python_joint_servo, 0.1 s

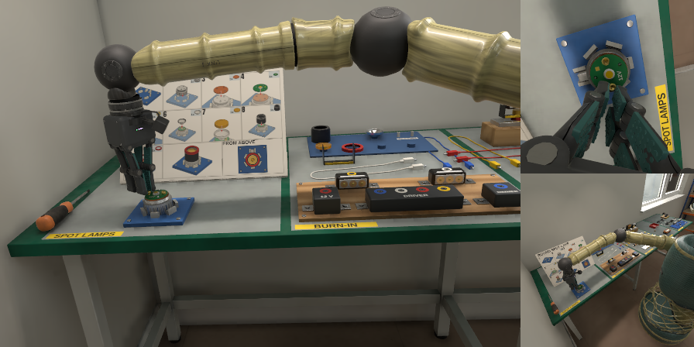R joints 104 -7 76 52 111 87 -144, 859 261 67, 0 0 -100, -35 94 1, 8. Torso joints 397. Base. Camera 62 479 367, 79 -51 -35, -56 -82 -7
arm.servo_j([1.819, -0.122, 1.331, 0.910, 1.937, 1.514, -2.509])
arm.gripper.move(0.008)
torso.move(0.397)
base.move(0.000, 0.000, 0.000)

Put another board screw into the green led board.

arm.servo_j([1.831, -0.115, 1.310, 0.919, 1.956, 1.506, -2.204])
arm.gripper.move(0.023)
